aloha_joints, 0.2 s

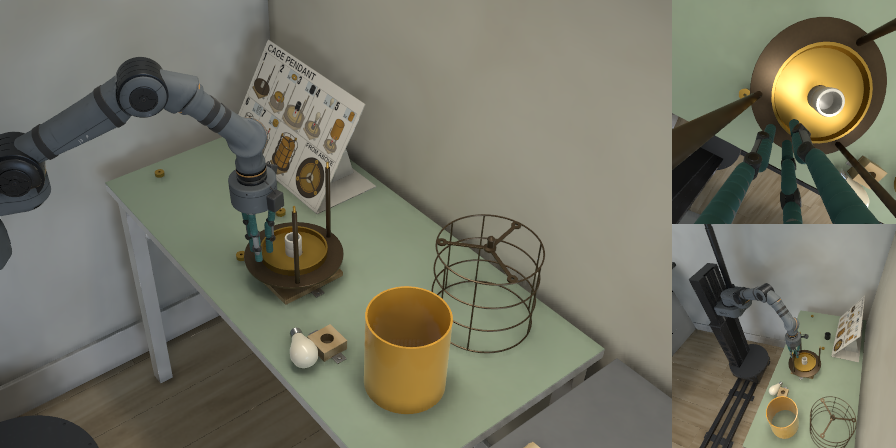R joints 19 3 55 80 -13 50 69, 625 -227 92, 2 -1 -100, 97 -24 3, 27. Torso joints 779. Base. Camera -101 -1484 1333, 46 62 -63, 80 -60 -1
[0.339, 0.056, 0.968, 1.400, -0.235, 0.869, 1.198, 0.21, 0.779, 0.000, 0.000, 0.000]

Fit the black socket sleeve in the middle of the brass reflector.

[0.343, 0.050, 0.871, 1.382, -0.276, 1.009, 1.157, 0.50, 0.779, 0.000, 0.000, 0.000]
